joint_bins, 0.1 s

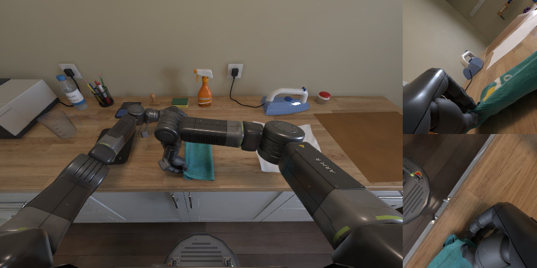R joints 72 1 -86 87 70 -91 -4, 359 67 956, 0 -57 -82, 3 82 -57, 1, tips 16 42 122, 21 58 125, 4 57 124, -13 53 122, -28 55 109. L joints 52 21 -41 46 118 -64 -96, 605 83 962, 24 -57 -79, -7 80 -60, 0, tips 14 -37 125, 18 -53 126, 3 -53 126, -13 -47 122, -28 -49 110. Torso joints 390. Base. Head 0 48. Camera 72 1 1480, 67 0 -74, 0 -100 0

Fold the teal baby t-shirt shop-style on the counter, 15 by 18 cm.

127 123 127 122 127 129 127 0 128 128 128 128 128 128 128 128 128 128 128 128 128 128 128 127 128 130 123 129 125 121 0 128 128 128 128 128 128 128 128 128 128 128 128 128 128 128 128 128 128 128 128 128
